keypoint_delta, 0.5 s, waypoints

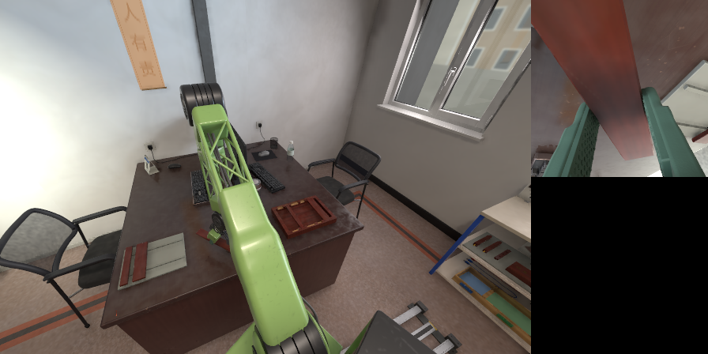R -263 858 646, -37 91 19, -47 0 -88, 39. Base. Camera 979, 0 58 81, 100 0 0

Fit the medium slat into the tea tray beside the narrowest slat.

R505499501497500492507501507 B500500499
